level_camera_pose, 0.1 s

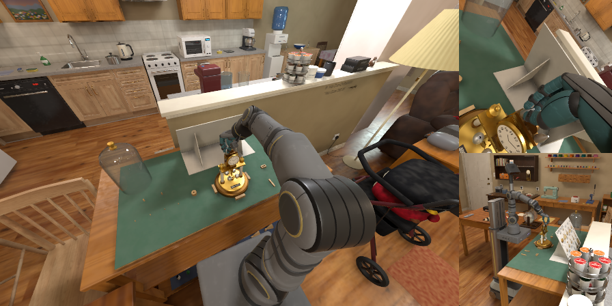R -11 422 472, -2 100 0, -70 -2 72, 1, tips 13 33 104, 20 46 105, 5 46 105. Base. Camera 660, 0 68 73, 100 0 0
R497605368498600500430498572001t500500500i500500500m500500500 B500500500

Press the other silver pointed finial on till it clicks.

R497609368498600500430499572000t500507498i499498499m500496498
